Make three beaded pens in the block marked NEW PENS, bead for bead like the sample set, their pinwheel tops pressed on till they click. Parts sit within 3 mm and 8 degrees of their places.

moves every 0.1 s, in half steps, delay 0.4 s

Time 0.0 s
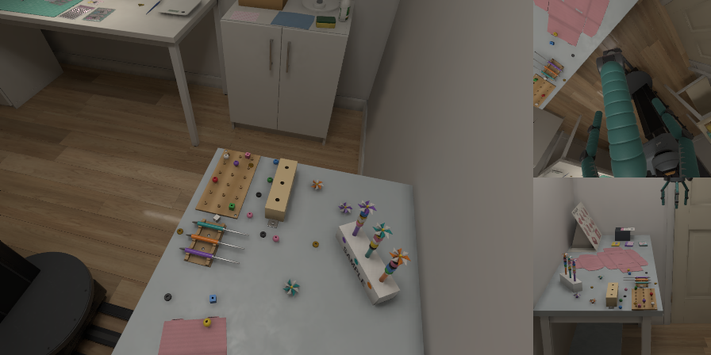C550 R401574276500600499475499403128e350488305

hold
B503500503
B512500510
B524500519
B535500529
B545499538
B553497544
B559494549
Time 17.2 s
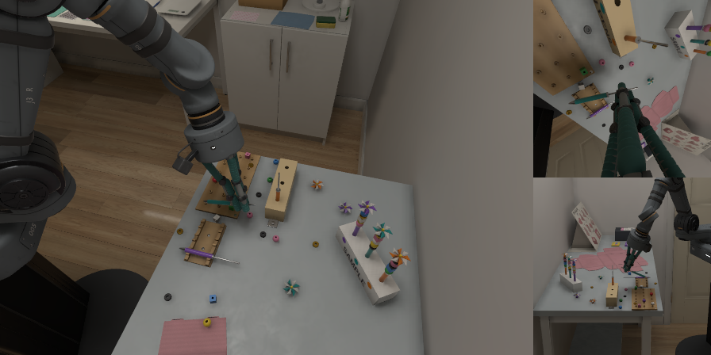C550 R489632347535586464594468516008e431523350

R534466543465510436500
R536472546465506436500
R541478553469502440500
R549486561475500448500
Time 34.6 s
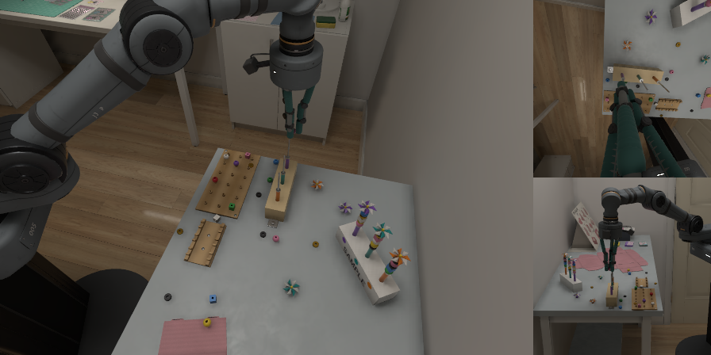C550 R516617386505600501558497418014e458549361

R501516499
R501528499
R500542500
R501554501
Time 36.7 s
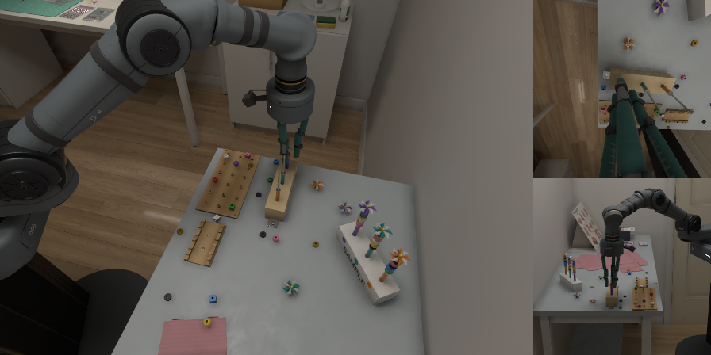C550 R515635385505600501558498418026e459549359

R497458503
R489480512499496501500
R478506520499488501500
R458530526497470503500
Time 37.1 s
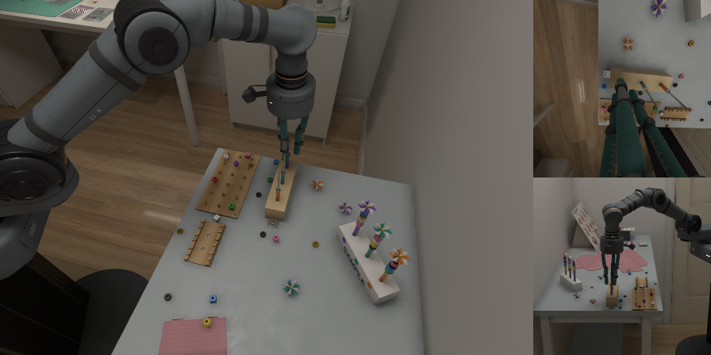C550 R515631385505600501558498418026e458548359

R444546524497450503500
R438556521499440504500
R440558517499436504500
R441560515499442504500
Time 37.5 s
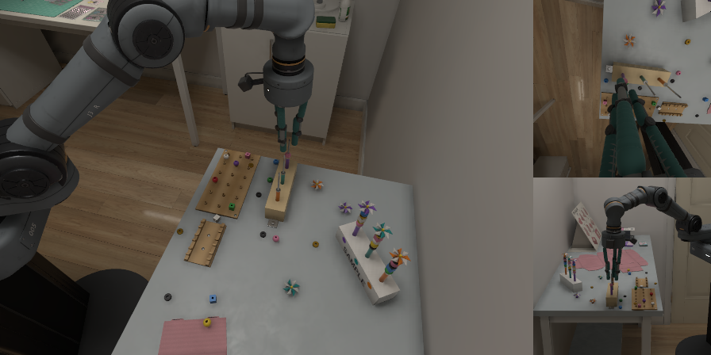C550 R511628388505600501563498423026e455545361

R444560513499454504500
R459550508500472503500
R477536503
R490520502
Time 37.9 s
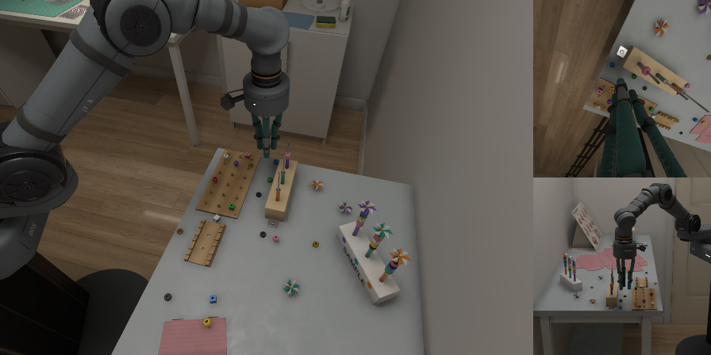C550 R498640393502600500591498458026e451543363

hold
hold
hold
R501512501500490500500
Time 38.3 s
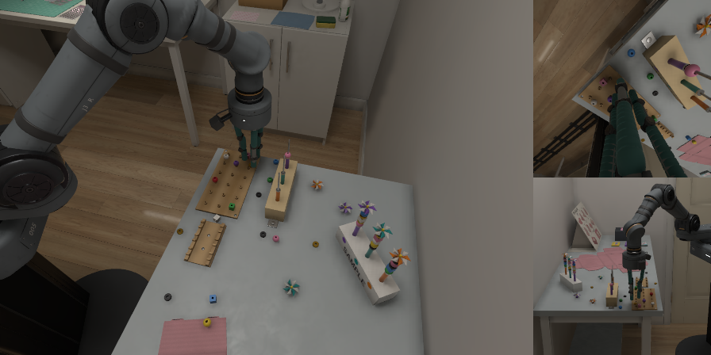C550 R491649394500600500597500475026e450544364

R503524506500482500500
R502526504500488500500
R501520501500496500500
R500510500
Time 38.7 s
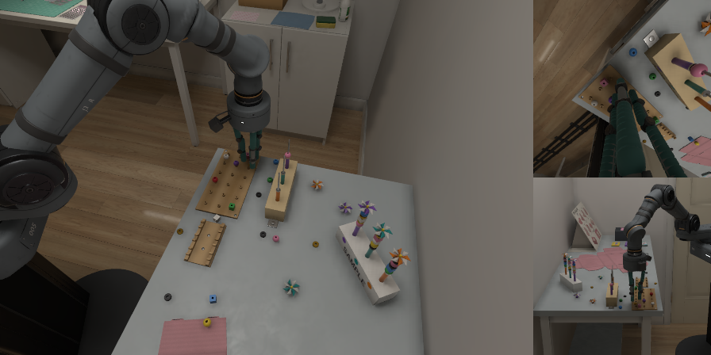C550 R490651395500600500597500477026e451545365

hold
R500500500
R500500500500500500474
hold
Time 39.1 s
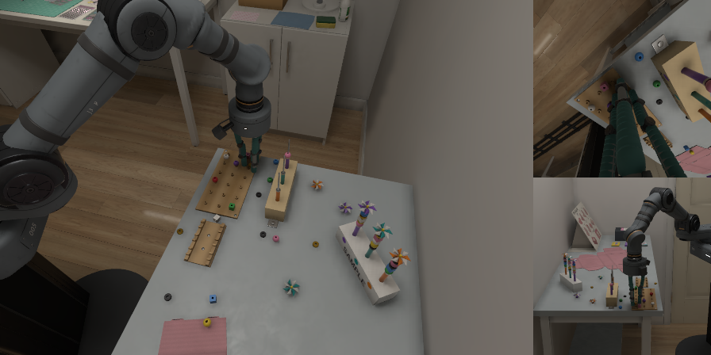C550 R491655395500600500599500483026e452547366

hold
hold
hold
hold
hold
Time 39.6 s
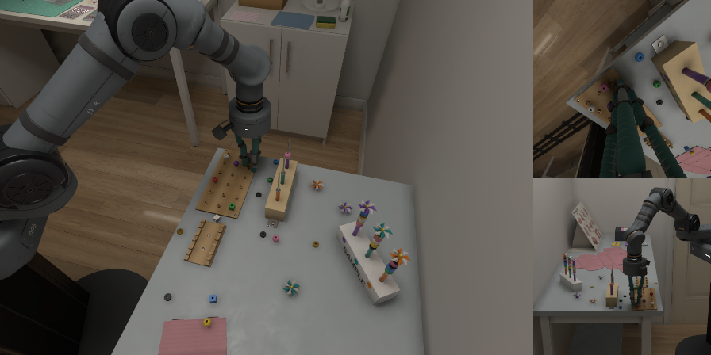C550 R491655395500600500599500483015e452547366

hold
R500498500
R504484498
R508464497
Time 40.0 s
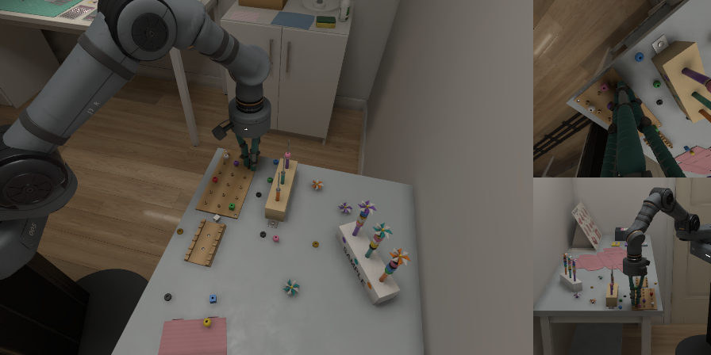C550 R491655395500600500599500483014e452547366

R517442494
R528424491501500499500
R538416486
R543412483500500497500
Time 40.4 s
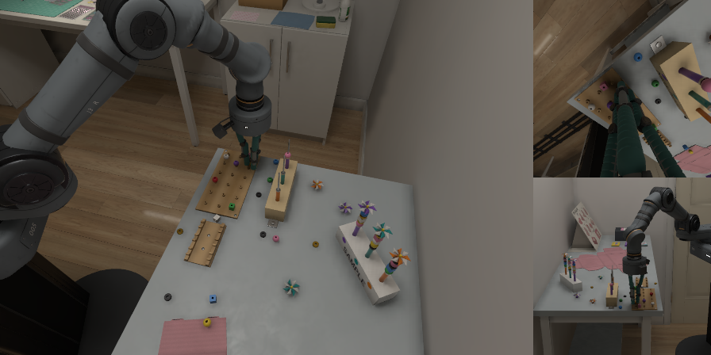C550 R492652395500600500599500483014e451546365

R548412485500500497500
R552416483500500497500
R556426482500500497500
R556442482501500499500
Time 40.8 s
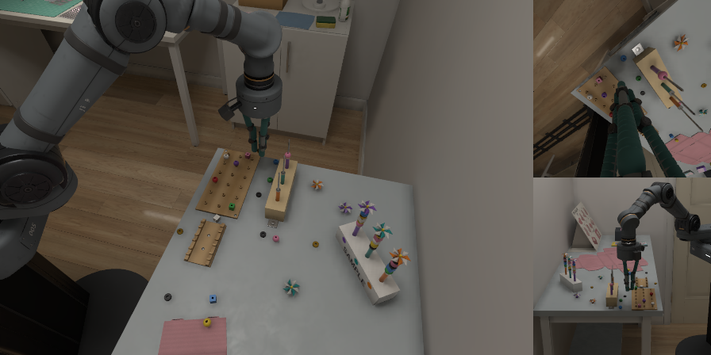C550 R499634392502600501599498483013e451541361

R546468486
R535492489
R520500494499500499500
hold
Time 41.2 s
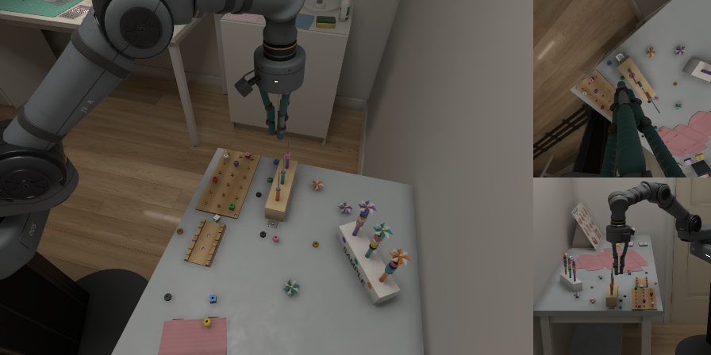C550 R511617388503600502598497483014e456545360

hold
hold
R498512493500500503500
R495520487499500507500
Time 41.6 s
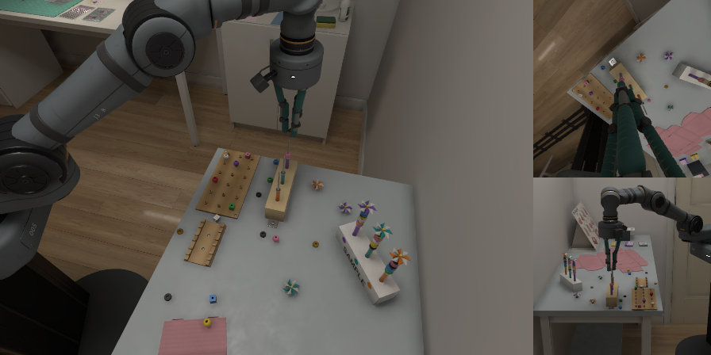C550 R516616387504600502598497483014e460551361

R496520490
R497516497
R499512499
R500512500
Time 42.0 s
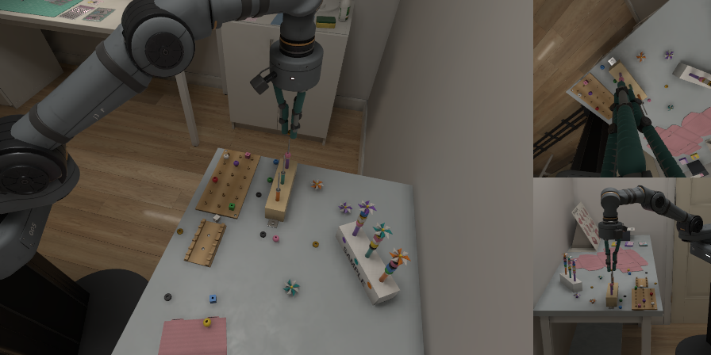C550 R515618385501600501599499483014e460552361

R501522501
R501532501
R500540500
R501542499
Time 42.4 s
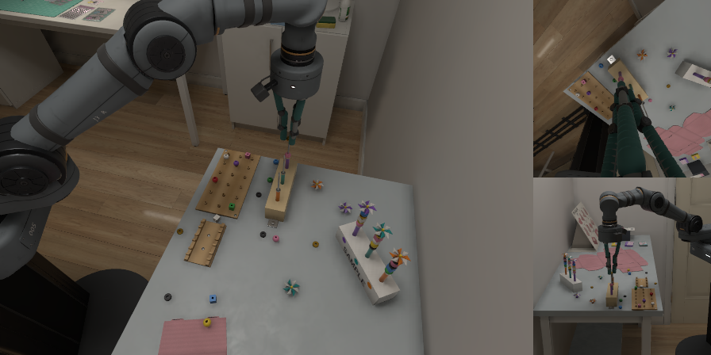C550 R515621385501600501599499483014e460551360

R501532499
R501518499
R500506500
hold
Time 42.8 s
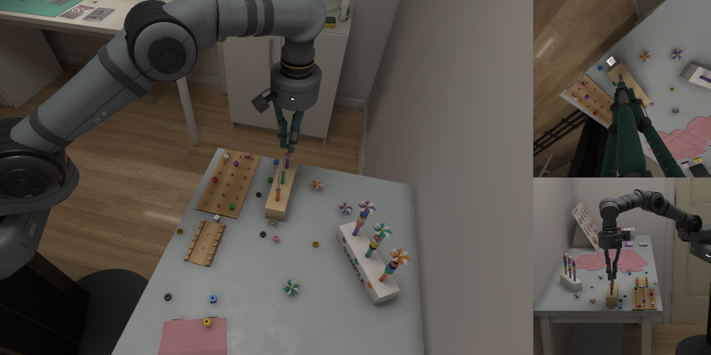C550 R515629385501600501599500483014e461552360

hold
hold
R500500500500500500511
hold
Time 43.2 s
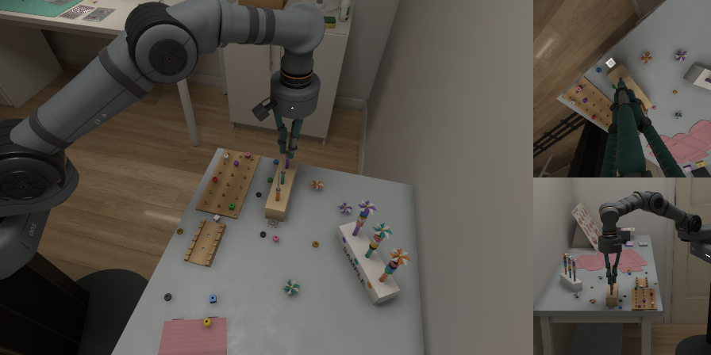C550 R515632385501600501599499483014e461552359

hold
hold
R500490500
R500472500
R496466502
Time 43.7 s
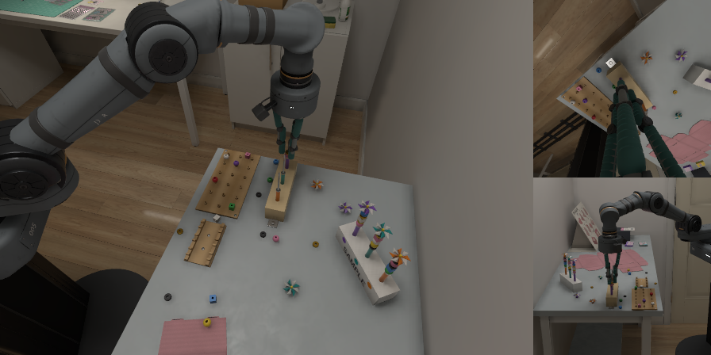C550 R515632385501600501599499483025e461552359

R486474506
R470490499499502501500
R447506486499506501500
R430520466500514500500
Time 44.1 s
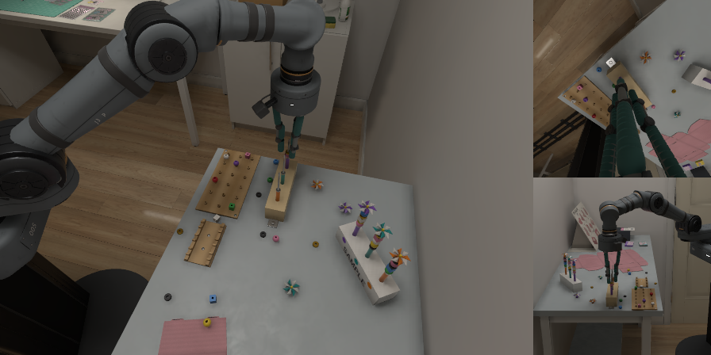C550 R515628385501600501599499483025e460551359

R418530449500524500500
R414538437499530501500
R415542433499532504500
R416544431499532504500
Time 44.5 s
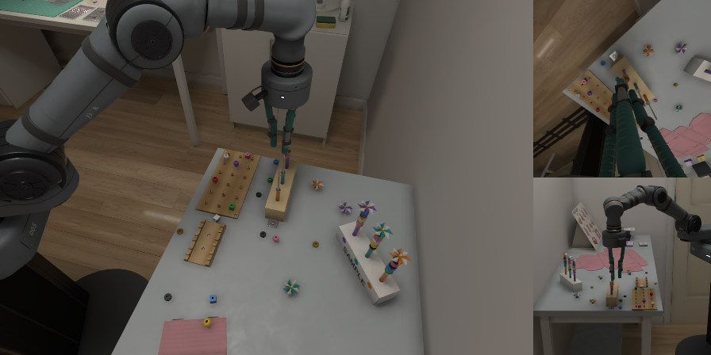C550 R507627383501600501598499480025e452540355

R421546430499532504500
R425548431497528503500
R431548434499520501500
R444544446500510503500
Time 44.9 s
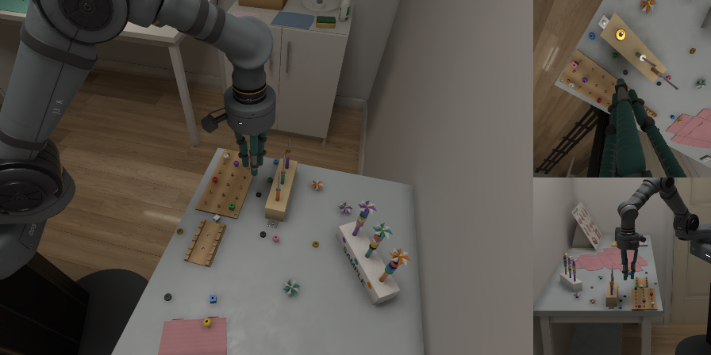C550 R489635370501600501591499458025e442529345

R462534464500504503500
R480524481
R493510493
hold
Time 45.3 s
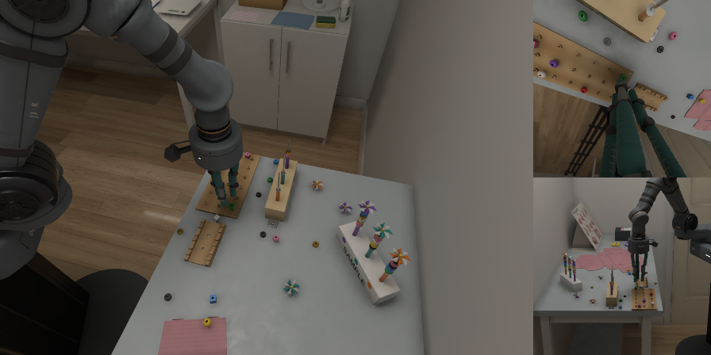C550 R473646355501600500582499442025e439526339

hold
R499512504
R496524507
R496524504
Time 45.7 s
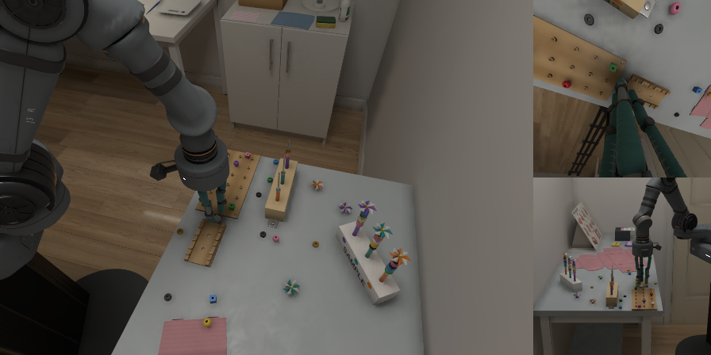C550 R469650352500600501581500442025e440526338

R499518501500500500485
R500510500
hold
hold
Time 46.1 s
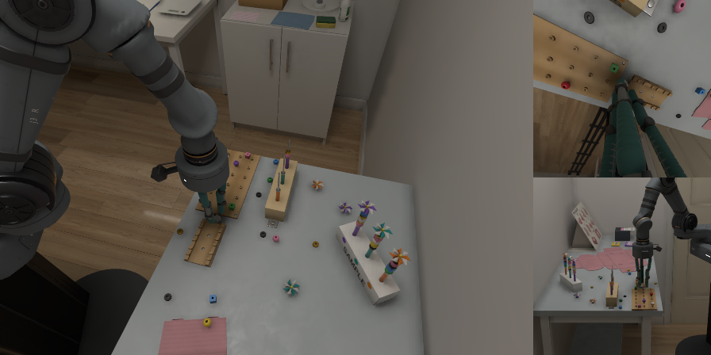C550 R469653353500600500581500442025e441528339

hold
hold
hold
hold
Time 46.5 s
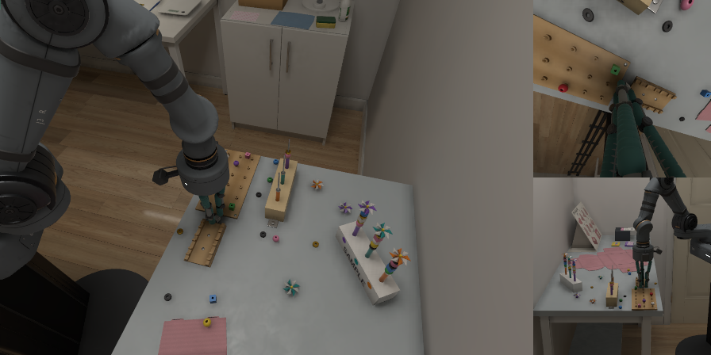C550 R469655353500600500581500442017e443529340

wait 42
R500498500
R501484496
R507470487
R519466466500498500500
R533470440
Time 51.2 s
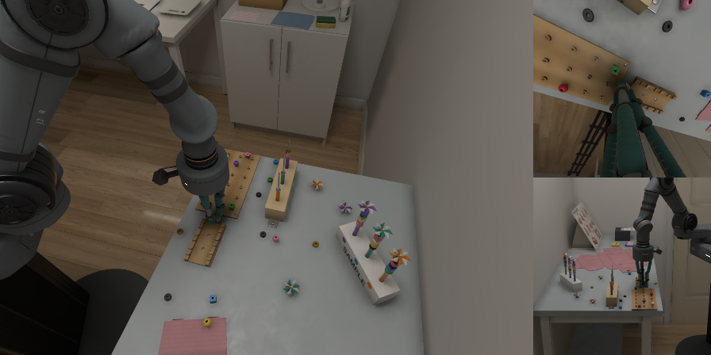C550 R469655353500600500581500442016e443529340

R545482418
R552494405500498500500
R554506403500496500500
R554512403499496499500
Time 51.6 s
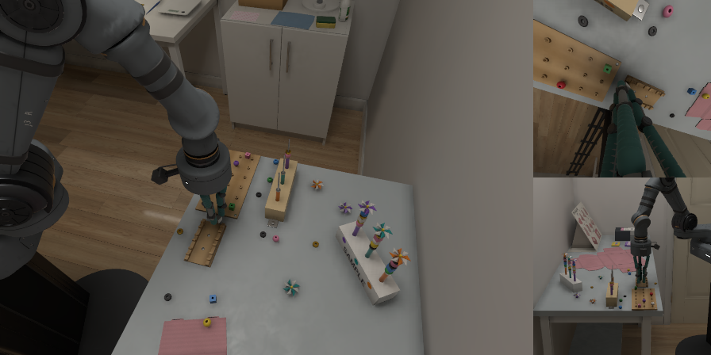C550 R473648345500600500582500443016e440526333

R548520413
R539524430
R526528456
R512526481
